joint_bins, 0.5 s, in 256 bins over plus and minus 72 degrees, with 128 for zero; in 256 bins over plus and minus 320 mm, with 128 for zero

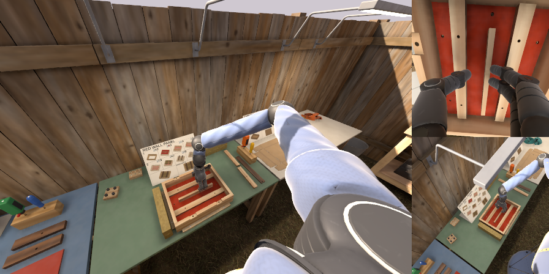R joints 82 47 -113 108 -63 -15 -31, 659 -276 89, 3 1 -100, -100 0 -3, 38, tips 0 -31 177, 15 29 178, -15 29 178. Torso joints 899. Base. Camera 134 -49 929, 71 -37 -60, -47 -88 0

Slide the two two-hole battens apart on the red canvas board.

124 122 126 126 131 125 132 64 128 128 128 128 128 128 128 128 128 129 128 128 128
